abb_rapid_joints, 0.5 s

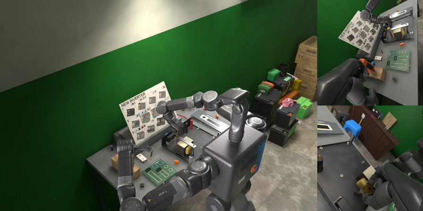R joints 90 13 -110 55 113 -109 -162, 481 -155 118, 0 0 -100, -92 -39 0, 18, tips 15 24 124, 15 70 125, 6 43 74, -10 40 66, -21 40 60. L joints 78 84 -64 122 101 -66 -8, 375 298 272, 0 0 -100, -70 71 0, 20, tips 17 -22 107, 17 -72 108, 6 -43 74, -10 -40 66, -21 -39 59. Torso joints 362. Base. Camera -497 940 1375, 59 -56 -57, -69 -72 -1
T_ROB_R: MoveAbsJ [89.9,12.7,-109.6,54.6,112.5,-109.0,-162.3], vmax, fine, tool0;
T_ROB_R: g_MoveTo 17.8;
T_ROB_R: Set_thumb [15.0,24.0,124.1];
T_ROB_R: Set_index [15.3,70.2,125.4];
T_ROB_R: Set_middle [6.0,43.3,73.9];
T_ROB_R: Set_ring [-9.8,40.4,66.0];
T_ROB_R: Set_little [-20.9,39.5,59.7];
T_ROB_L: MoveAbsJ [78.4,83.7,-64.2,121.6,100.6,-65.8,-7.5], vmax, fine, tool0;
T_ROB_L: g_MoveTo 20.2;
T_ROB_L: Set_thumb [16.7,-22.2,106.7];
T_ROB_L: Set_index [16.7,-71.6,107.7];
T_ROB_L: Set_middle [6.4,-43.3,73.9];
T_ROB_L: Set_ring [-9.8,-40.3,66.0];
T_ROB_L: Set_little [-21.3,-39.1,59.5];
Set_torso [362.1];
Set_base [0.0,0.0,0.0];

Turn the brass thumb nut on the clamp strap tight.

T_ROB_R: MoveAbsJ [90.0,13.1,-109.5,55.2,112.5,-108.5,-161.5], vmax, fine, tool0;
T_ROB_R: g_MoveTo 8.9;
T_ROB_R: Set_thumb [15.0,27.7,124.1];
T_ROB_R: Set_index [15.5,61.3,125.5];
T_ROB_R: Set_middle [5.8,43.8,73.5];
T_ROB_R: Set_little [-20.6,39.5,59.8];
T_ROB_L: g_MoveTo 20.9;
T_ROB_L: Set_thumb [16.9,-21.9,106.9];
T_ROB_L: Set_index [16.4,-71.6,107.6];
T_ROB_L: Set_middle [6.4,-43.9,73.7];
T_ROB_L: Set_ring [-9.9,-40.1,65.4];
T_ROB_L: Set_little [-21.0,-39.0,59.5];
Set_base [0.1,0.0,0.0];
